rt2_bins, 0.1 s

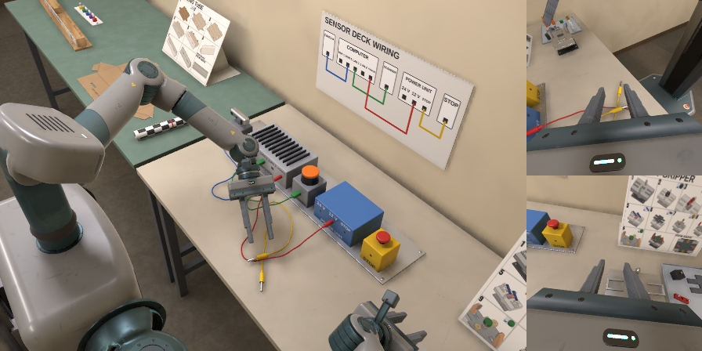R 611 -321 165, 78 0 -63, 0 -100 0, 45. L 518 122 106, -31 -76 -57, -93 38 0, 45. Base. Camera 46 -562 1100, 42 60 -68, 81 -58 -1

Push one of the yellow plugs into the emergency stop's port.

0 128 128 128 128 128 128 166 125 123 122 131 126 116 166 128 128 128
